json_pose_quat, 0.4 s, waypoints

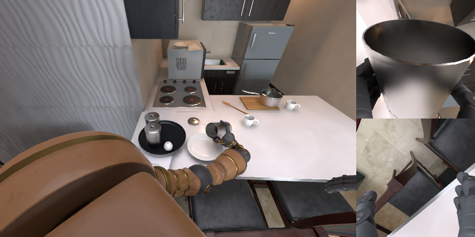R 700 -237 1113, 0 0 -100, 0 100 0, 126, tips 0 -75 145, 23 74 147, 0 74 147, -23 74 147. L 753 350 1027, 45 89 -9, 36 -9 93, 85, tips 0 51 145, 23 -48 147, 0 -51 147, -23 -52 147. Camera 112 61 1643, 54 56 -63, 72 -70 0
{"right": {"position": [0.700, -0.237, 1.113], "rotation": [0.001, 0.000, -1.000, 0.000], "gripper": 0.126, "thumb": [0.000, -0.075, 0.145], "index": [0.023, 0.074, 0.147], "middle": [0.000, 0.074, 0.147], "ring": [-0.023, 0.074, 0.147]}, "left": {"position": [0.753, 0.350, 1.027], "rotation": [0.036, 0.301, 0.674, 0.673], "gripper": 0.085, "thumb": [0.000, 0.051, 0.145], "index": [0.023, -0.048, 0.147], "middle": [0.000, -0.051, 0.147], "ring": [-0.023, -0.052, 0.147]}}

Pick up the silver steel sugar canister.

{"right": {"position": [0.699, -0.237, 1.114], "rotation": [0.000, 0.000, -1.000, 0.000]}, "left": {"position": [0.741, 0.352, 1.023], "rotation": [0.146, 0.198, 0.688, 0.683], "gripper": 0.070, "thumb": [0.000, 0.022, 0.142], "index": [0.023, -0.029, 0.146], "middle": [0.000, -0.029, 0.146], "ring": [-0.023, -0.030, 0.146]}}
